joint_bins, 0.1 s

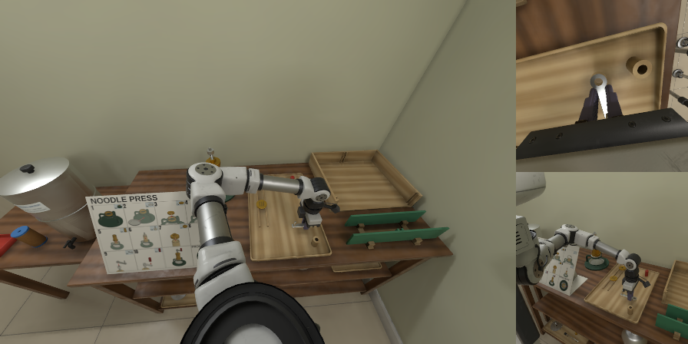R joints -24 88 107 113 99 75 -1, 614 -232 48, 0 0 -100, -100 -1 0, 15. Torso joints 670. Base. Camera 253 -6 706, 73 -5 -69, -7 -100 0

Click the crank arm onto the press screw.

121 133 122 129 122 131 114 1 128 128 128 128
